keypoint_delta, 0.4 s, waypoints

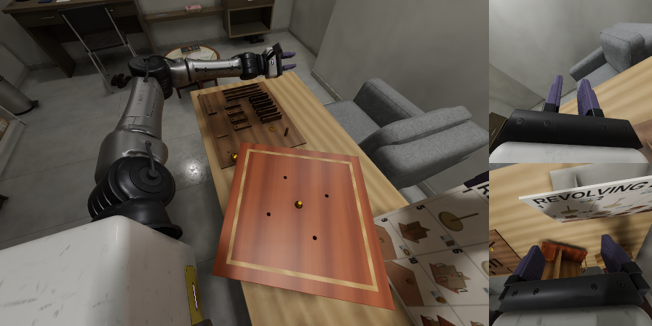R 440 275 87, 0 100 0, 33 0 -95, 94. L 178 345 680, 96 1 27, 17 75 -64, 28. Base. Head 71 58. Camera 575, 0 85 53, 100 0 0

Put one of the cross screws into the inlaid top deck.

R500500500 L479519510502506466515493449 B500500500
